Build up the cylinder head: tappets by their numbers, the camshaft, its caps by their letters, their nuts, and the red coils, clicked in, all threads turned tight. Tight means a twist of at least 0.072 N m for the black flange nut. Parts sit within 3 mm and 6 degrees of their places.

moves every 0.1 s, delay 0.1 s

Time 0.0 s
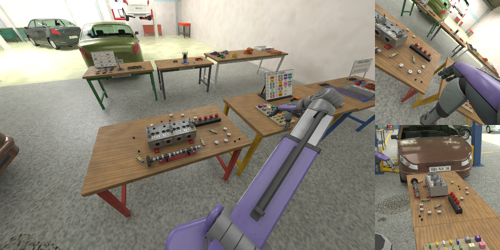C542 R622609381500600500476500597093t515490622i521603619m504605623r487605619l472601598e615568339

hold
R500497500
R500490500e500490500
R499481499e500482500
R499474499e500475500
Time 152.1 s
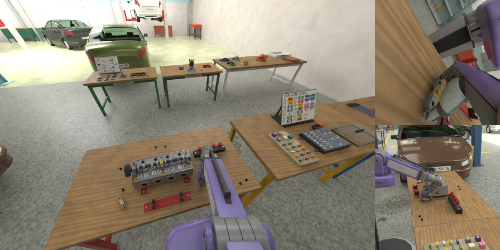C542 R521719348463593493517500402046t514501623i515590622m507534582r492530574l483531566e531661355

Rm500499496r500499496l501499496
Rt502520499m500499496r500499496l501499496
R502495500500497500500m500499496r500499496l501500497
R505486501500490500500m500499496r500499496l500500497
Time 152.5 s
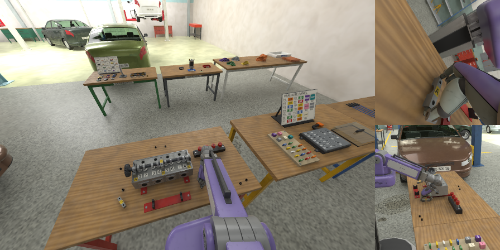C542 R521718348463593493519500402044t515502622i516591622m507532577r492529570l484530560e531660355

R509479503500481500500m500499496r500499496
R512478506500473500500
R514481511500469500500m500500497r500500496l500501499
R513484515500467500500
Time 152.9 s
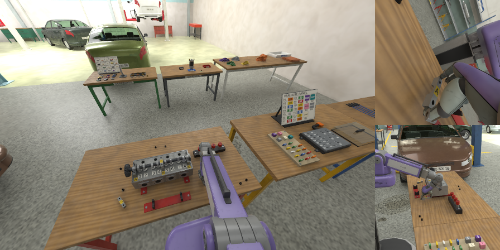C542 R524711349466593483544500410044t515502622i516591622m507532573r492528567l483530558e528655357

R511485520500466499500
R509485524501465499500m500501498r500500497l501500500
R506485527501466500500
R503485531500466500500
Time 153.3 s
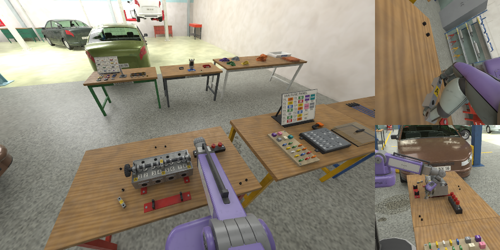C542 R529705357477593470580500440044t515502622i516591622m507532571r492528565l483531557e521650362

R499484534500466499500
R493484538501466499500
R487483539501467500500
R481483541501466500500
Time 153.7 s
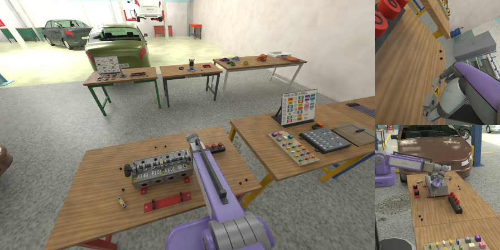C542 R528699371493593463598500482044t515502622i516591622m507533570r492528564l483531556e511646366

R474481542501466500500
R467480541501467500500
R460478539501468500500
R455478533501471500500
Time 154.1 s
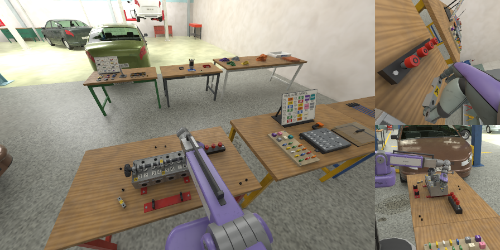C542 R516690389512592464595500533044t515502622i516591622m507533570r492528564l483531556e493638371

R451477527501474500500
R448477519501478501500
R446476511501481501500
R444475504500483501500
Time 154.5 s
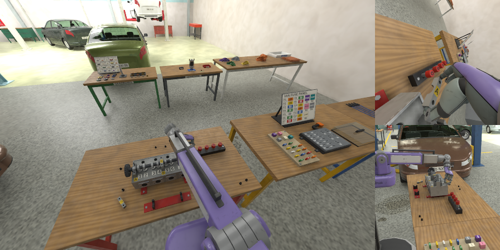C542 R499682398522592469581500558044t515502622i516591622m507533570r492528564l483531556e481633372

R445476496500487501500
R446476489500490501500
R448477482501493501500
R450478477500495501500
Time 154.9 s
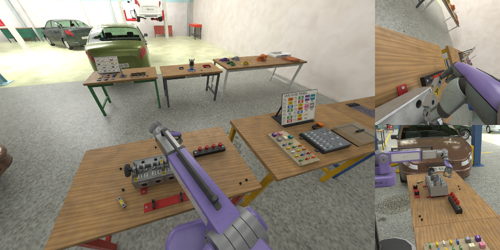C542 R474672395527593474569500572044t515502622i516591622m507533570r492528564l483531556e459623365

R452481472500497501500
R454485468
R460492469500499500500
R471502475
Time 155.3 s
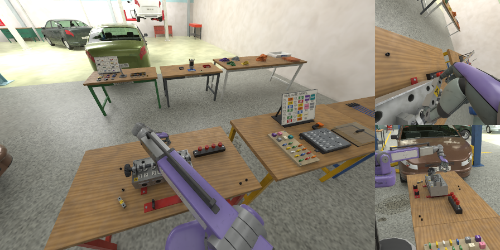C542 R457666385528593476567499574044t515502622i516591622m507533570r492528564l483531556e447618357

R483507484
R493505493
R499501498
hold
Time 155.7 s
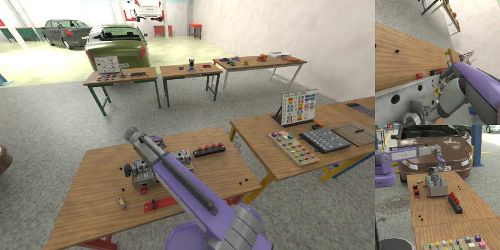C542 R451668379528593475567499575044t515502622i516591622m507533570r492528564l483531556e439620351

hold
B496498500
B485492501
B471485501
R504497497500500501500 B459479502
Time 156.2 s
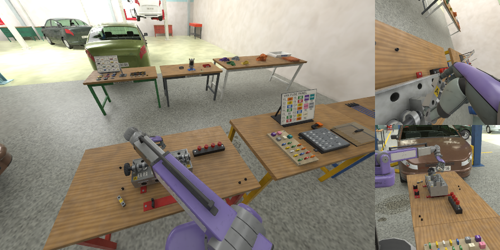C542 R452668379528593475567500574044t515502622i516591622m507533570r492528564l483531556e441619350

B454477502
B457478502
R499500501 B467483501
B482491501
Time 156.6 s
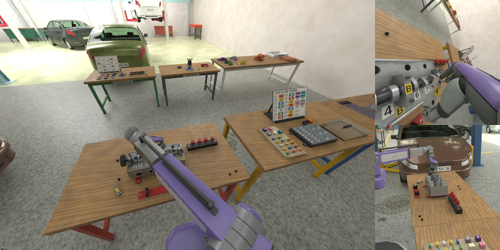C541 R451668380528593475567500575044t515502622i516591622m507533570r492528564l483531556e439620352

hold
R499501502
Rt500520499
hold
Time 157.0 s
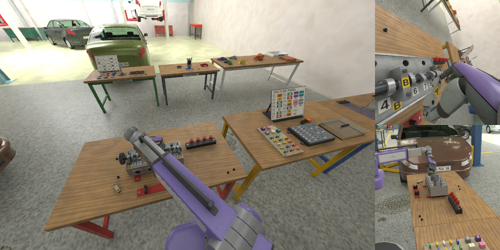C542 R451668379528593475567500575044t515502622i516591622m507533570r492528564l483531556e440620351

hold
hold
hold
R487496498500493500500
R472494497500486500500
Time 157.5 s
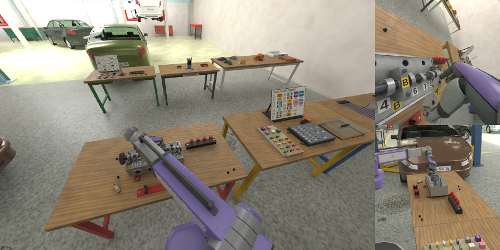C542 R451668379528593475566500575044t515502622i516591622m507533570r492528564l483531556e439619351

R457495495500479500500
R450498495500476500500
R445500495500473500500
R444502495500472501500
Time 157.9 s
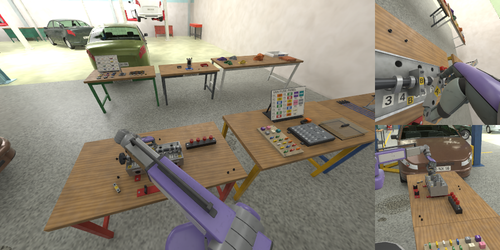C542 R436667378534592482546500589044t515502622i516591622m507533570r492528564l483531556e429618345

R445503494500473501500
R445503494500473501500
R446503494500473501500
R448503495500473501500
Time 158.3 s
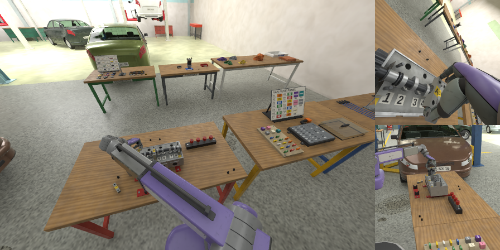C542 R414668377538592495511500599044t515502622i516591622m507533570r492528564l483531556e416619337

R458506495501478501500
R470508496501485501500t502520499i500484501
R485506498500492501500
hold
